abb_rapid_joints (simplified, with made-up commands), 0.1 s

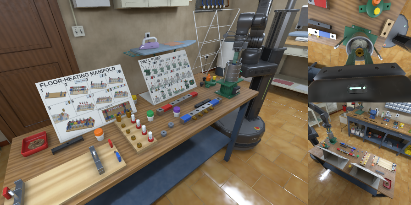R joints -44 31 88 0 60 91, 442 283 1013, 0 0 -100, -72 -69 0, 24. Torso joints 486. Base. Camera 1131 1086 1297, -16 -84 -52, -98 21 -4
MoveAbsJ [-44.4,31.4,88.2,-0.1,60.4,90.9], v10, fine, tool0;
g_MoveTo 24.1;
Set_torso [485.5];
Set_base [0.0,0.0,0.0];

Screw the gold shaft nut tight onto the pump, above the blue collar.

MoveAbsJ [-44.2,31.5,88.2,0.0,60.4,118.7], v10, fine, tool0;
g_MoveTo 0.0;
Set_base [0.1,-0.1,0.0];
